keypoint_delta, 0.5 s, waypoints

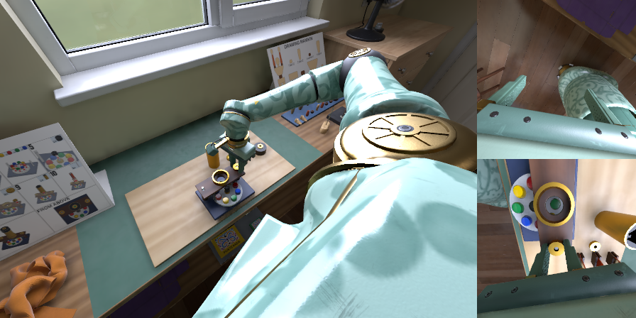R -5 511 403, 0 100 0, -74 0 67, 27. L -309 655 -215, 0 100 0, 61 0 79, 110. Base. Head -52 49. Camera 1328, 0 76 65, 100 0 0

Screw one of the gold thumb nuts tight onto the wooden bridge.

R500500500453501498547501502 L500500500 B500500500
